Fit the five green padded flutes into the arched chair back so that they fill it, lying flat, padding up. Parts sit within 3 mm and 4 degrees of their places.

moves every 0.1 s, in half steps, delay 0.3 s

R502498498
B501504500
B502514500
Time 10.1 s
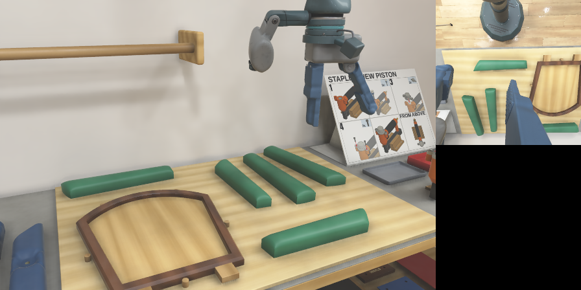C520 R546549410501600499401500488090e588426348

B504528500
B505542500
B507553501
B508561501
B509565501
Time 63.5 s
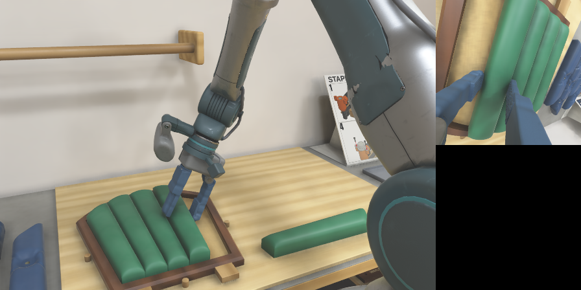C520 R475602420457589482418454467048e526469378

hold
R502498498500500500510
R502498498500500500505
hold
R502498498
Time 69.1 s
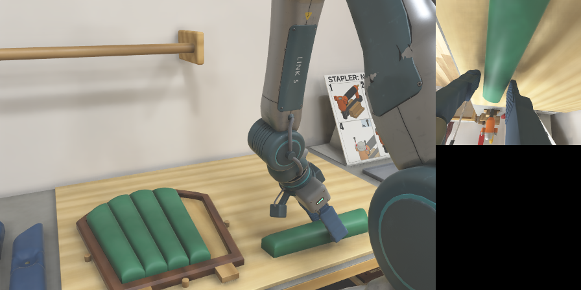C520 R556604419548580537456486589046e534461371

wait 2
R500482498502496500500
R500464500504492499500
R494446499504484497500
R486440500504476497500
R471440504504468499500
R460450509504464499500
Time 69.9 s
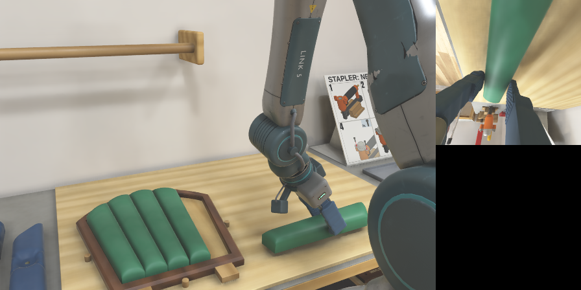C520 R556600420547579540452485587045e535459369

R450464513502462500500
R444474515501460502500
R440482515501460503500
R435486514501460503500
R432488511500460504500
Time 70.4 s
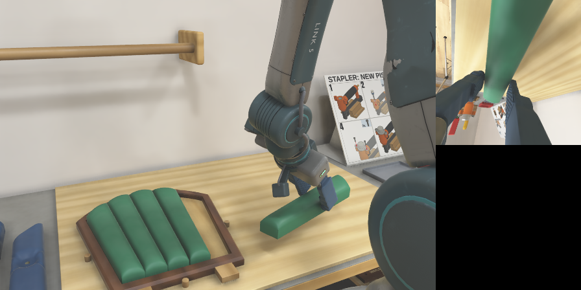C520 R547588422534577553429483569045e539451355

R430488508500460504500
R430490503499460504500
R429492503502460504500
R426492502502460504500
R425490499501460504500
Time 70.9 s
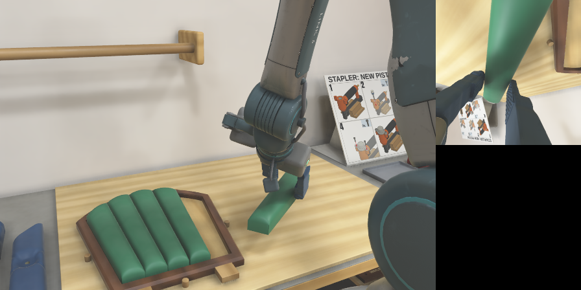C520 R530586425512578562411481541045e539449350

R422490498501460504500
R422492498501462504500
R420496498502462506500
R420498497502460506500
R419504495499460507500
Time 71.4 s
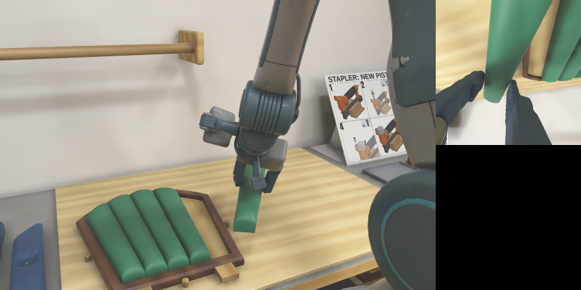C520 R512585425489577563403479508045e538449348

R423516494497462508500
R438534492495468509500
R457546493495474508500
R480546496494484506500
R493536498494490506500
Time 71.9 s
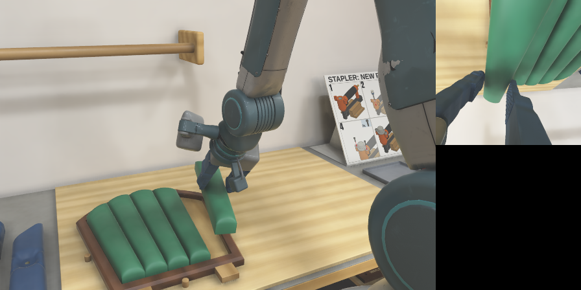C520 R492587425466576555406474477045e534451353

R499518498
hold
hold
hold
R502498499
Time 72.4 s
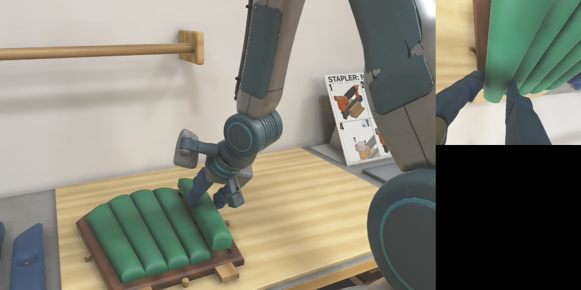C520 R487596424456577547410469468045e531457364

hold
hold
R502498499
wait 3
R501498498
R499502496
R499506496
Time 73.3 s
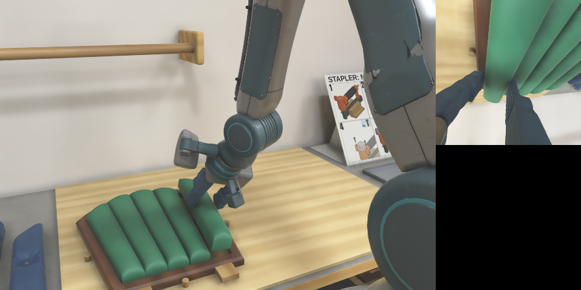C520 R487596424457577547410469468045e531457364

R499508496
R501508498
R501510498
R502510499
R502508499
R502504499
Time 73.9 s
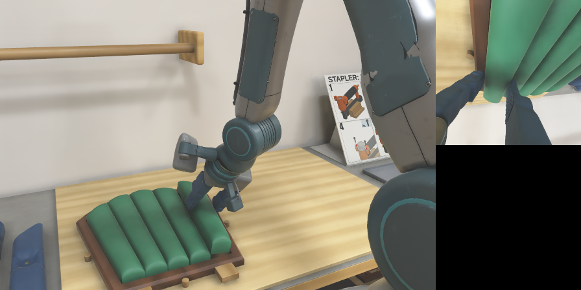C520 R487598424457577547410469468045e529458365

hold
R501500498
hold
hold
hold
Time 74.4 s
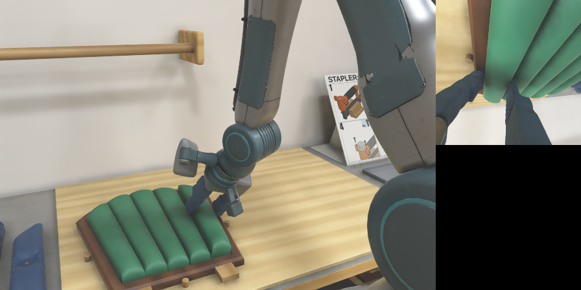C520 R487600424457577547410469468045e528460368

hold
hold
R501496498
hold
hold
hold
R501498498500500500510
R501498498500500500505
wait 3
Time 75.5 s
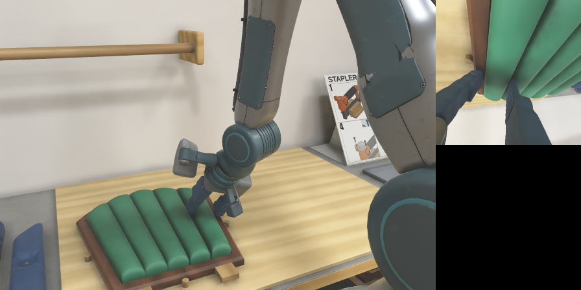C520 R487600424457577547410469468055e528460368

hold
R502484499
R502470499500500500510
R502450499498498501500
R502438499498498501520
R502422501
R501414498500500500510
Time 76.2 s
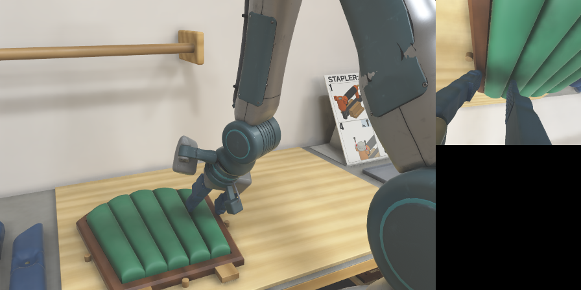C520 R487598424457577547410469468051e529458365

R501418498500502500500
R501430498502502499500
R499450498
R499466498
R501482498
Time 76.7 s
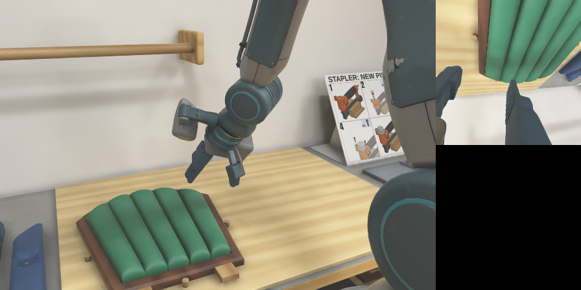C520 R487580424456577546410468468080e538449350

hold
hold
hold
hold
hold
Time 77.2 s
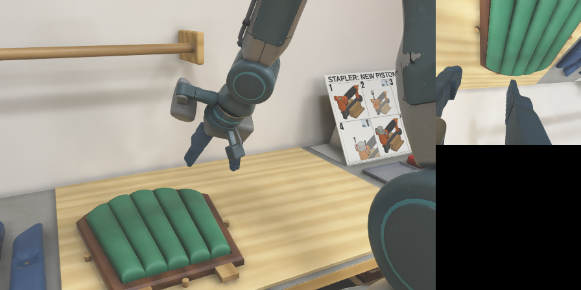C520 R487573424457577547410469469080e541446343

hold
hold
hold
hold
hold
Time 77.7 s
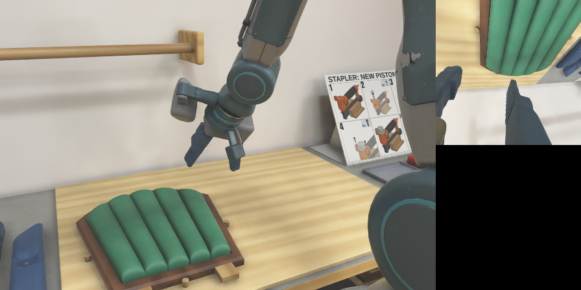C520 R487573424457577547410469469080e541446343

hold
hold
hold
hold
hold
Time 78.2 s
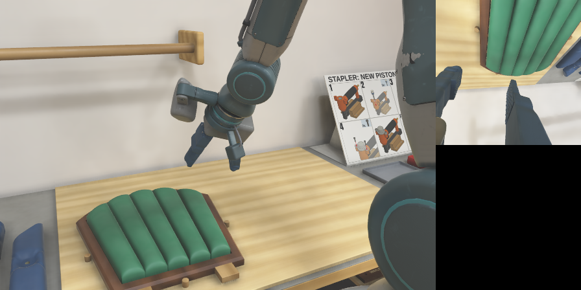C520 R487573424457577547410469469080e541446343

done
